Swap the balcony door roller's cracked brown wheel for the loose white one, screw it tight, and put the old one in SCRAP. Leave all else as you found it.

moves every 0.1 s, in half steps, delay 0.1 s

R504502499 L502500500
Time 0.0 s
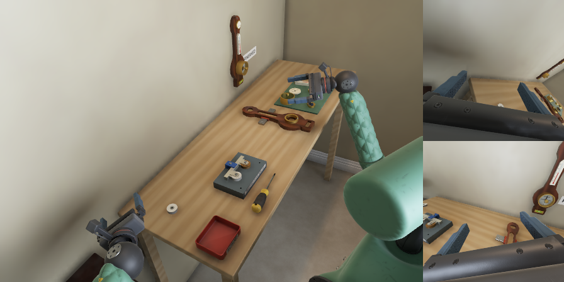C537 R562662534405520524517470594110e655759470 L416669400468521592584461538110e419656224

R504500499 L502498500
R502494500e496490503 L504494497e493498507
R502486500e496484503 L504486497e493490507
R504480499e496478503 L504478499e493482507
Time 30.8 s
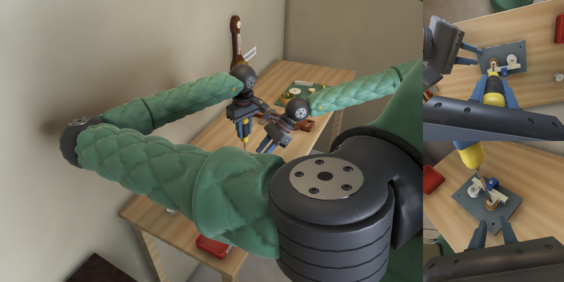C537 R526695476436574481471500596030e684625486 L512667471500600500421500439029e420601387

L499506496500390500500
L499506496500390500500
L499506496500390500500
L499506496500390500500
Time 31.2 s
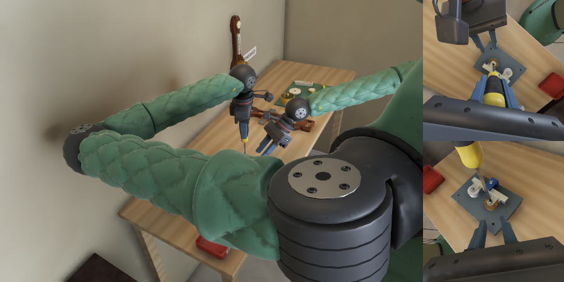C537 R526695476436574481471500596030e684626486 L512667471500600500490500400029e420606386

L499506496500390500500
L499506496500392500500
L499506496500390500500
L499506496500392500500
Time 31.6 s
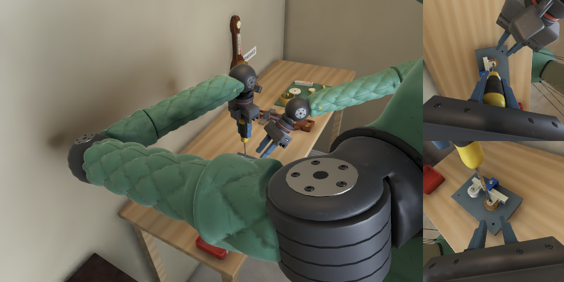C537 R526695476436574481471500596030e684626486 L512667471500600500566500425029e421612385

L499506496500390500500
L499506496500390500500
L499506496502392500500
L499506496502390500500
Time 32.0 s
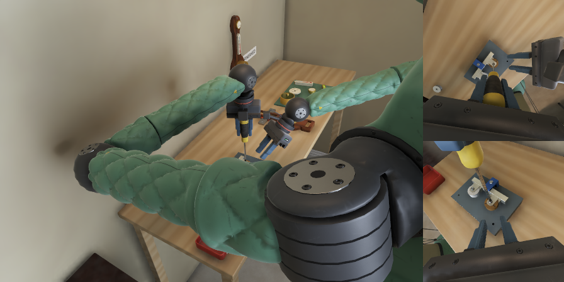C537 R526695476436574481471500596030e684626486 L512666471499600500600501495029e423618384

L497506496500392498500
L497506496500390498500
L499506496502390500500
L499506496500390500500
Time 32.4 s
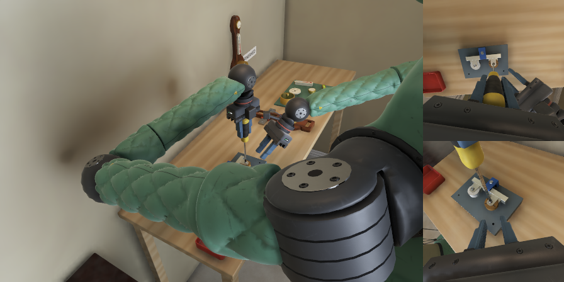C537 R526695476436574481471500596030e684626486 L512666471500600500572500569029e425626382

L499506496500388500500
L499506496502388500500
L499506496502400500500
L499506496500434498500
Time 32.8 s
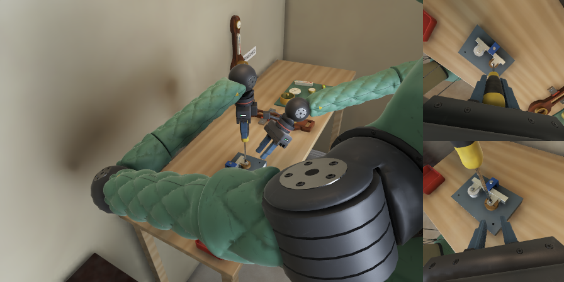C537 R526695476436574481471500596030e684626486 L512666471499600500500500600029e428635381

hold
hold
hold
L499500496500506500500
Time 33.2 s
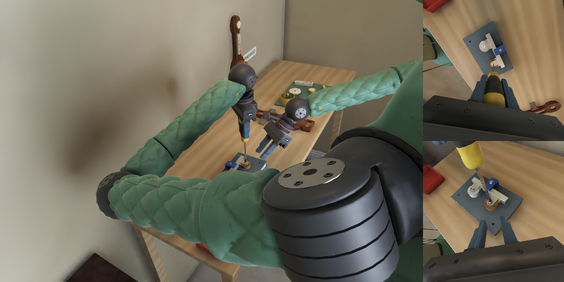C537 R526695476436574481471500596030e684626486 L512666471499600500472500596029e430638380

L499494496500520500500
L497492496500552498500
L497496496500586500500
L500498498502602500500
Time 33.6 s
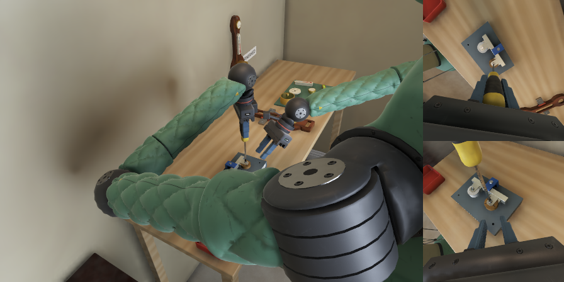C537 R526695476436574481471500596030e684626486 L512666471500600499492501600029e428635381

L502500498500606500500
L500500498500602500500
L500500498500604500500
L499500496500606498500
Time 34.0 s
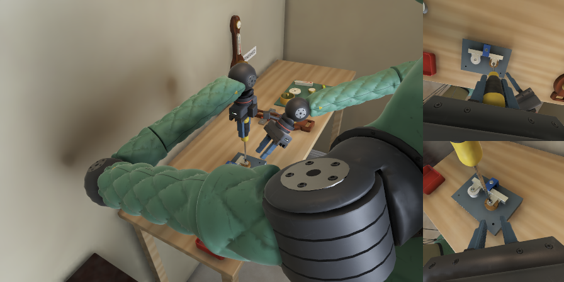C537 R526695476436574481471500596030e684626486 L512665471499600500564500577029e425627382

L499498496500604500500
L499500496500604500500
L502500498500604500500
L502500498500606500500
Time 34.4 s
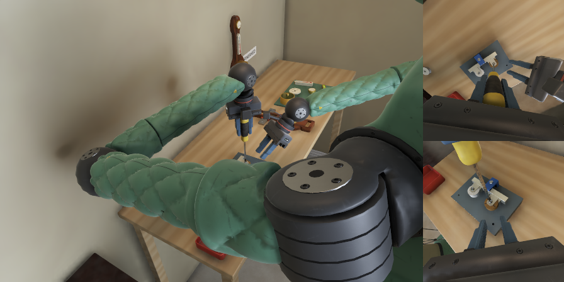C537 R526695476436574481471500596030e684626486 L512666471500600500600500497029e422618384

L499500496500606500500
L499500496498604500500
L499500496498606500500
L500500498500604498500
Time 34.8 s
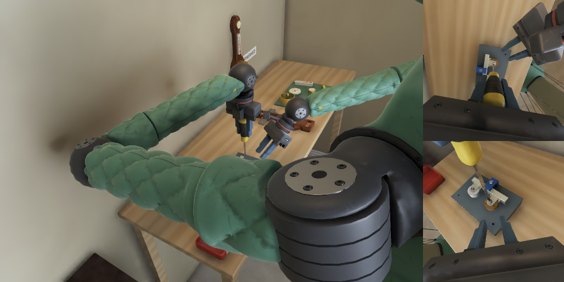C537 R526695476436574481471500596030e684626486 L512666471499600500574500433029e421613385

L499500496500606498500
L499500496500604500500
L499502496500606500500
L499500496500606500500
